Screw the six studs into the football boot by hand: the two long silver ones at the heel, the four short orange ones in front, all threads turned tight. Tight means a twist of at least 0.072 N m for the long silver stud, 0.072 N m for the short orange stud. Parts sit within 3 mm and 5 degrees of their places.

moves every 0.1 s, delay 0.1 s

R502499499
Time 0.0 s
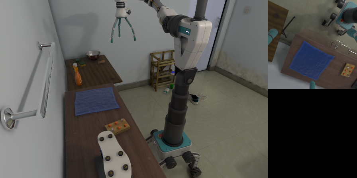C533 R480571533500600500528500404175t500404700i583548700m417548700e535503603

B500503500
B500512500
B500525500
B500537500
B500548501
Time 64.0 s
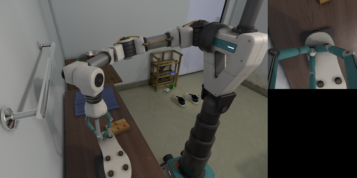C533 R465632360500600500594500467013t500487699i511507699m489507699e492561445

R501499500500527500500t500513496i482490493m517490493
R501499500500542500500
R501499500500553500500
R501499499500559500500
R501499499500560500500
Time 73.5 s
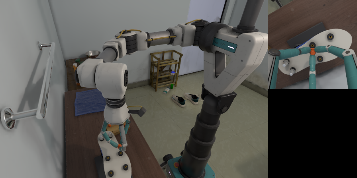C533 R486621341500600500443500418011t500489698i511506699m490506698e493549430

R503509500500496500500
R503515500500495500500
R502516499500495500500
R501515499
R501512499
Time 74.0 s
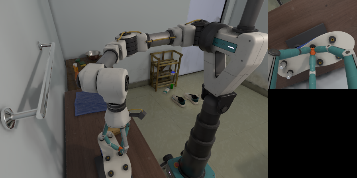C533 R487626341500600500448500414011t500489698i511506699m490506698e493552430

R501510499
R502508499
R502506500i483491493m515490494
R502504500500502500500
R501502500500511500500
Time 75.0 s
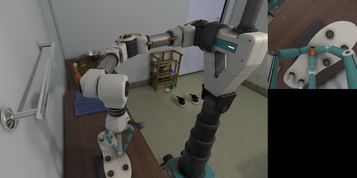C533 R487630341500600500410500457011t500489698i510506698m489505699e494554430

R501501499501575500500
R501501499501575500500
R501501500500576500500
R501501500500576500500
R500501500500576500500
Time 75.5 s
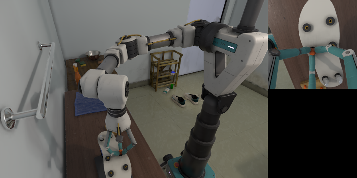C533 R487630341500600500417500556011t500489698i510506698m489505699e494555430

R501501500501576500500
R501501500501576500500
R501501500501576500500
R501501500500575500500
R501501500500575500500
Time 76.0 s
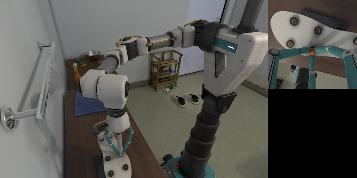C533 R487630341500600500506500600011t500489698i510506698m490505699e494557429

R501501500500576500500
R501501500501576500500t500511496i485490493m516492493
R501501500501576500500
R501501500501576500500
R501501500501576500500
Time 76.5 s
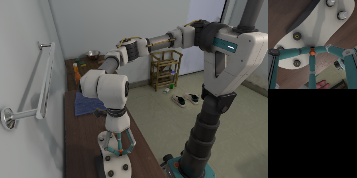C533 R487630341500600500589500545011t500489698i511506698m490506698e494559430

R501501500500576500500
R501501500500575500500
R501500500500575500500
R501501500501576500500m514491494
R501501500501574500500
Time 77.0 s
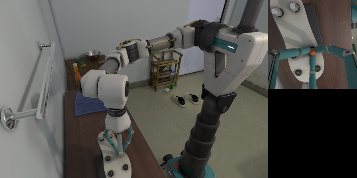C533 R487630341500600499584500445011t500489698i511506698m490506698e495562430

R501500500501564500500i484492494
R501500500500551500500
R501500500500533500500
hold
hold
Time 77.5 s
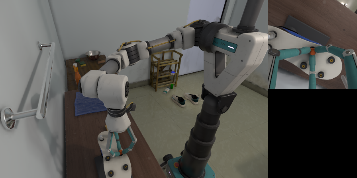C533 R487630341500600500533500406011t500489698i511506698m490506698e495563429

hold
hold
hold
R501500499500499500500t500505498i492495497m507495497
R502499499500498500500t500499500i500500501m500500501
R502499499500496500500i501500500m499500500
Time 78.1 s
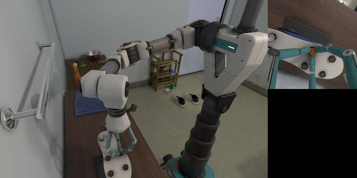C533 R487630341500600500532500405012t500488698i511506699m489506699e495563429

R502499499500493500500t500499500i501501500m499501500
R501500499500485500500t500498500i502501499m499501499
R501500499500475500500t500497500i502501500m498502500
R501499499500459500500t500495500i504502500m496503500
R502499499500445500500t500495501i504502501m496503501
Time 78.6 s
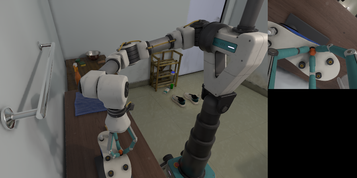C533 R487630341500600500555500417020t500484698i514508699m486508699e495563429

R502498500500435500500i503502501m497502501
R501499500500431501500m498501501
R501499499500429501500t500499500
R502499499500429500500
R502499499500428500500i501500500
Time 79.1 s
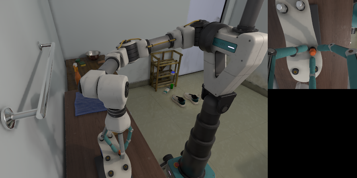C533 R487630341500600500600500495027t500480699i517510699m483510700e494560429

R501499499500428500500
R501499500500428500500
R501499500500429500500e500500501
R501499500499429500500
R501499499499429500500
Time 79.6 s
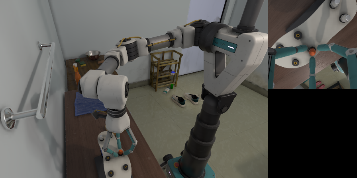C533 R487630341500600500558500581028t500480699i518510700m483510700e494558429

R502499499500428500500
R502499499500428501500
R502499499500428500500
R501499500500428500500
R501499500500429500500
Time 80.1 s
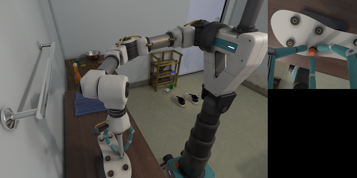C533 R487630341500600500463500593028t500480699i518510700m483510700e494556429

R501499499499429500500
R501499499500428500500
R501499500500428500500
R501499500500428500500
R502499499500429500500
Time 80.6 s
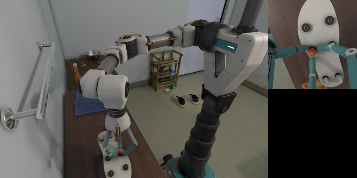C533 R487630341500600500402500520028t500480699i518510700m483510700e494554429

R502499499500429500500
R501499499500430500500t500502500i497499500m503498500
R501499499500439500500t500508500i495498500m505497500
R501499500500452500500t500504500
R502499500500470500500t500505500i496497500m505497500
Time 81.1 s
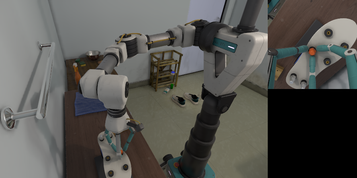C533 R487630341500600500424500436018t500485699i514508700m487508700e494553429

R502499500500487500500t500504500i496497500
R502499499500505500500t500505499i494496498m506496498
R501499499500522500500t500511495i485492493m515491493
R501499499500541500500t500518492i477487489m524486488
R501499499500556500500t500517493i478488490m522487489
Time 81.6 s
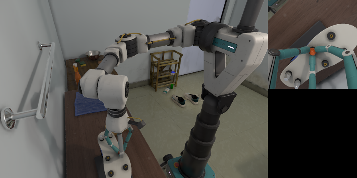C533 R487630341500600500418500442011t500488698i510506699m490506699e494553429

R501498499500566500500t500518493i477487489m523487489
R501498499500570500500m524486489
R501498499500572500500
R501498499500573500500
R501498499500573500500
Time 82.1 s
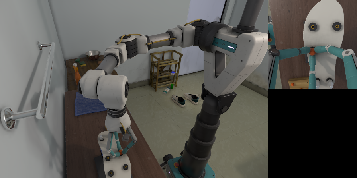C533 R487630341500600500406500533010t500489698i510506699m490506699e494554430

R501498499500573500500
R501498499501573500500
R501498499501573500500e501507500
R501498499501572500500
R501498500500572500500
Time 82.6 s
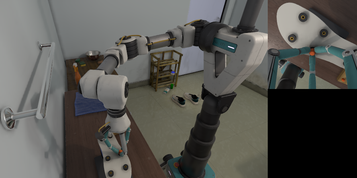C533 R487630341501600500478500598010t500489698i510506699m490506699e494556429

R501498500500572501500
R501498500500573501500
R501498500501573500500
R501498500501573500500
R501498500500573500500
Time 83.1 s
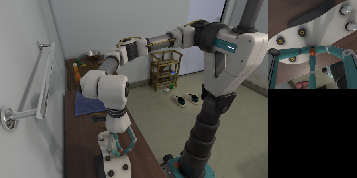C533 R487630341500600500571500571010t500489698i510506699m490506699e494558429

R501498500500573500500
R501498500500573500500
R501498500500573500500
R502498499501573500500
R502498500501572500500
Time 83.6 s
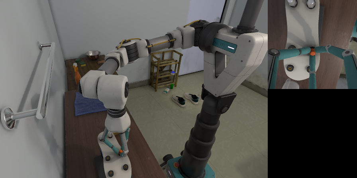C533 R487630341500600500597500477010t500489698i510506699m490506699e494561430

R502498500501572500500e503511498
R502498500500571500500
R502498499500562500500
R502498500500549500500t500513495i482490492m518489491
R501498499500533500500t500504499i494497498m506496498
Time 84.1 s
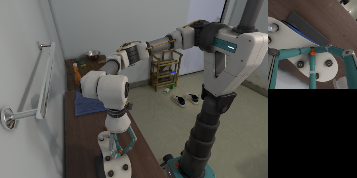C533 R487630341500600500541500409010t500489698i510506699m490506699e495564429

R501498499500519500500t500499500i501500500m499500500
Rt500499500i501501500m499501500
Rt500498500i501501500m499501500
Rt500498500i501501500m498501500
Rt500495500i504502500m495503500
